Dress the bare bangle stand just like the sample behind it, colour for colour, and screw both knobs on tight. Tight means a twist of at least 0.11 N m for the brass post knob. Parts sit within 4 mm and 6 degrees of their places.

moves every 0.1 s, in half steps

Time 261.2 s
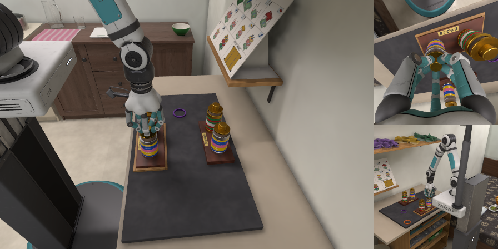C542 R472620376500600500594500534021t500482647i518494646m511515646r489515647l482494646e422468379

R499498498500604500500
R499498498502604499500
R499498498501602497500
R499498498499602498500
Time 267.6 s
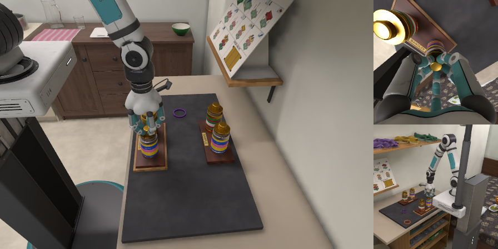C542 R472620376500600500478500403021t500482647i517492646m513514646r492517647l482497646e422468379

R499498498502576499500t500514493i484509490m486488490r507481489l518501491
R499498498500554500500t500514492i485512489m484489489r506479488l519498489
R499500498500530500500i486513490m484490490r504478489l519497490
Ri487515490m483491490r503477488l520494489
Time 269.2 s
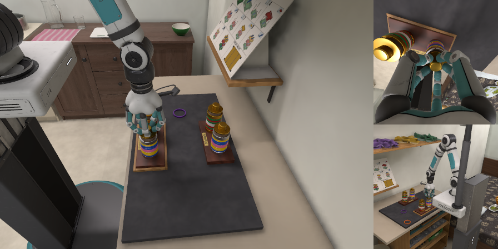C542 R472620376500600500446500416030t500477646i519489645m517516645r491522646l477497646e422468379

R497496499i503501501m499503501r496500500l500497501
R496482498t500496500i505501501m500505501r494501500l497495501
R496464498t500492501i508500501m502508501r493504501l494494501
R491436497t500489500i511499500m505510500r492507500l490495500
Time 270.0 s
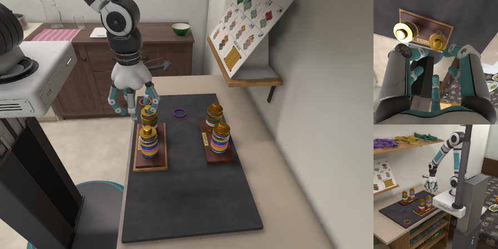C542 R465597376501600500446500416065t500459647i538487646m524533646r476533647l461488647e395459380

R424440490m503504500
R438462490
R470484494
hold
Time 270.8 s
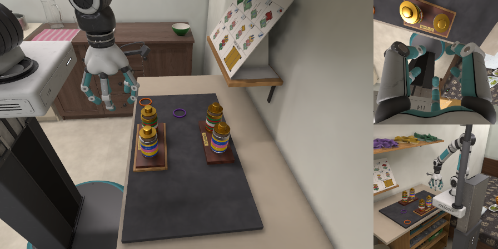C542 R453588374500600500446500416074t500455646i543486646m527536646r473537647l457486647e376459381

hold
hold
hold
hold
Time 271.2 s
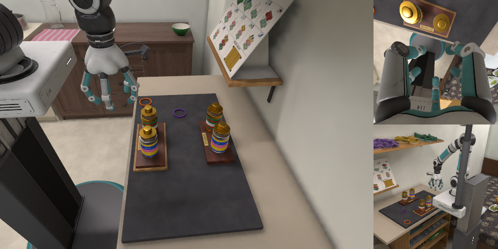C542 R453588374500600500446500416074t500455646i543486646m527536646r473537647l457486647e376459381

hold
hold
hold
hold
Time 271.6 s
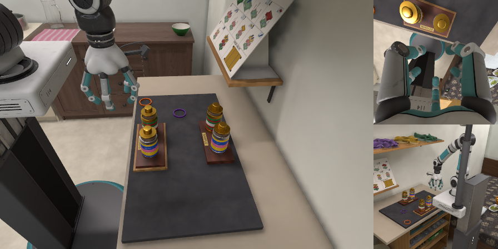C542 R453588374500600500446500416074t500455646i543486646m527536646r473537647l457486647e376459381

done
